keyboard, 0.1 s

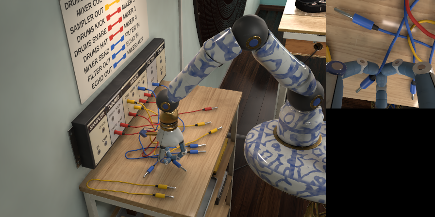R -16 863 953, 0 100 0, 61 0 79, 2, tips 0 -12 132, 8 5 132, -4 4 133. Base. Camera 896, -3 56 83, 100 5 0

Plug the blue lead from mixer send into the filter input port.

> x2
